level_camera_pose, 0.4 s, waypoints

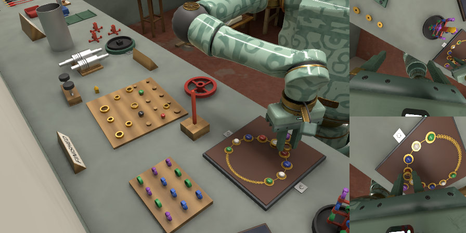R 229 537 481, 0 100 0, -99 0 -15, 23. L 437 363 289, 0 100 0, -82 0 57, 110. Base. Camera 1450, -6 66 75, 100 8 0
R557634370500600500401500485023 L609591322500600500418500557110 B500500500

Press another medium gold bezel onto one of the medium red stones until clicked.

R557635370500600500401500485000
